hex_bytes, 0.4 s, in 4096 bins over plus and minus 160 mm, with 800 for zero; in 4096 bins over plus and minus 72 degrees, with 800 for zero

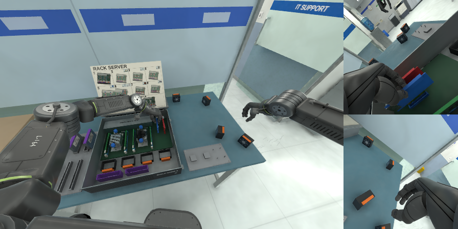R 369 419 381, 0 100 0, 8 0 100, 17, tips 13 24 105, 20 54 105, 5 55 105, -9 33 56, -18 33 50. L -94 549 466, 4 100 1, -98 4 -20, 1, tips 13 -33 104, 20 -46 106, 6 -47 105, -8 -27 56, -18 -33 45. Base. Camera 633, 0 72 69, 100 0 0

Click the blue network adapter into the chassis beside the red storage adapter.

800800800800800800CA58008008008008008008008008008008008008008008007EC81784B81D7FA804FFF800800800800800800800800800800800800800800800800800800
